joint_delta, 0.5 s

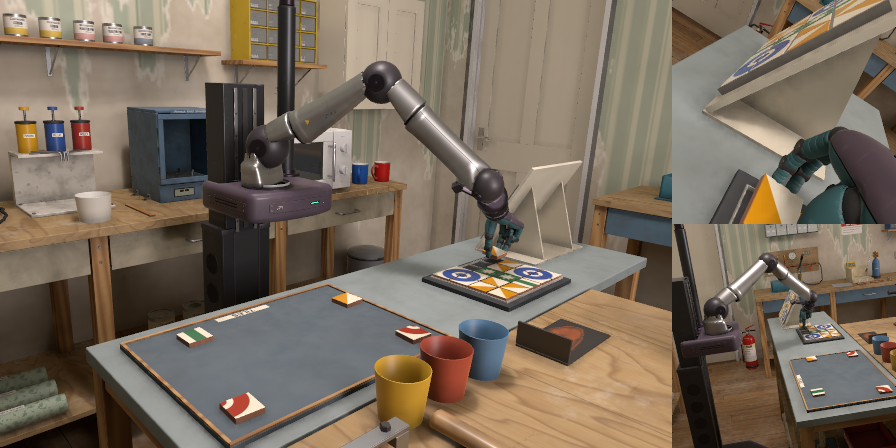R joints -26 60 2 70 -123 -48 82, 530 401 909, -13 11 -98, 3 99 11, 43, tips 15 17 125, 24 75 126, 6 74 125, -10 43 56, -22 41 51. Torso joints 739. Base. Camera 1239 -850 1311, -71 66 -24, 68 73 3

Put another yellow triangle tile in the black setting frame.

R504516502486497485492485t501512499i500495499m500494499r500500500l500500500
